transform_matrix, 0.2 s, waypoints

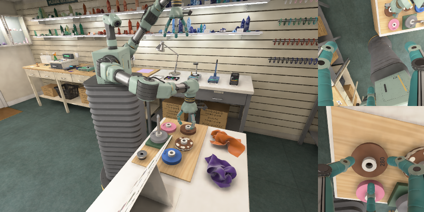R 532 -274 67, 0 0 -100, -63 -77 0, 75, tips 0 -46 146, 39 23 146, -39 23 146. L 453 -30 557, 0 0 -100, 0 -100 0, 142, tips 0 82 147, 71 -41 147, -71 -41 147. Base. Camera 439 -1125 604, -9 89 -44, 100 8 -3
right matrix: 0.775 -0.632 -0.003 0.532 -0.632 -0.775 -0.001 -0.274 -0.002 0.002 -1.000 0.067; gripper: 0.075; thumb: 0.000 -0.046 0.146; index: 0.039 0.023 0.146; middle: -0.039 0.023 0.146
left matrix: 1.000 0.000 -0.002 0.453 0.000 -1.000 0.002 -0.030 -0.002 -0.002 -1.000 0.557; gripper: 0.142; thumb: 0.000 0.082 0.147; index: 0.071 -0.041 0.147; middle: -0.071 -0.041 0.147
base: 0.000 0.000 0.000

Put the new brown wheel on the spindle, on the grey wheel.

right matrix: 0.775 -0.632 -0.001 0.533 -0.632 -0.775 0.001 -0.271 -0.001 -0.001 -1.000 0.060; index: 0.040 0.023 0.146
left matrix: 1.000 0.000 -0.001 0.453 0.000 -1.000 0.001 -0.031 -0.001 -0.001 -1.000 0.557
